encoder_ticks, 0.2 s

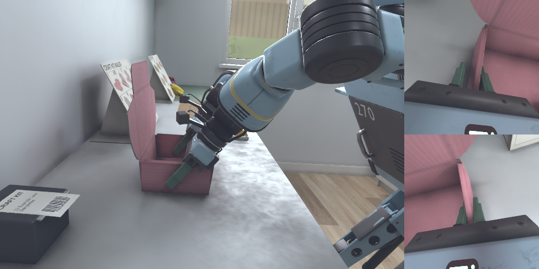R joints 106 34 -92 100 41 -72 77, 619 -144 30, 59 -1 -81, -2 -100 0, 9. L joints 131 21 -125 100 -130 55 -81, 614 103 38, 61 -2 -79, -3 -100 0, 28. Torso joints 365. Base. Camera 573 792 343, -3 -96 -27, -100 1 6
3249,2432,1007,3191,2515,1232,2924,9,3544,2289,623,3190,574,2671,1126,28,365,0,0,2048

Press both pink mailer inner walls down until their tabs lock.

3228,2430,989,3191,2466,1245,2949,11,3545,2288,624,3187,578,2671,1122,28,364,0,0,2048
